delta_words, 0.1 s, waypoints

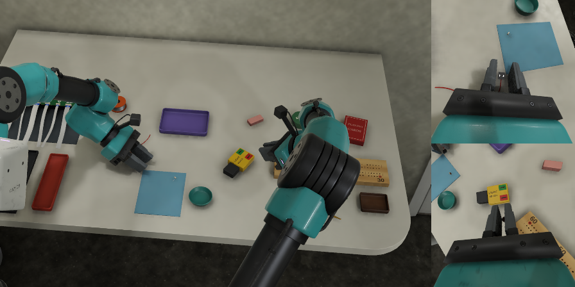R 163 1116 988, -61 64 46, 60 0 80, 10. L -160 1172 996, 76 58 -29, -37 1 -93, 24. Camera 1196, 2 74 67, 100 -3 0

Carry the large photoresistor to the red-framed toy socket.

R left 1 tipaway 1 tipleft 1 close 10 L left 1 up 5 tipaway 0
